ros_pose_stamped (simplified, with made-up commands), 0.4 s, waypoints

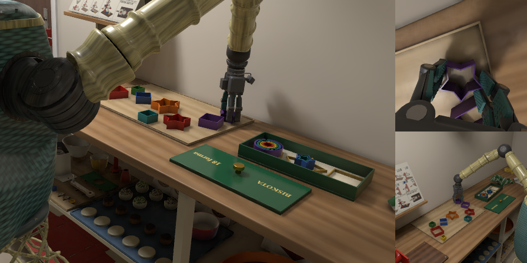R 814 -315 37, 0 0 -100, -76 -65 0, 63. Base. Camera -545 -835 533, 84 40 -37, 46 -88 9
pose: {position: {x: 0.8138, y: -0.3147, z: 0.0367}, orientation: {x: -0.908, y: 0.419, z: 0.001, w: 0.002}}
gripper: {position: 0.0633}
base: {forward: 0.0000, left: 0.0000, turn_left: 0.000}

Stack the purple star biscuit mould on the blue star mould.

pose: {position: {x: 0.8105, y: -0.3193, z: 0.0825}, orientation: {x: -0.907, y: 0.421, z: -0.001, w: 0.004}}
gripper: {position: 0.0595}
base: {forward: 0.0001, left: 0.0001, turn_left: 0.000}
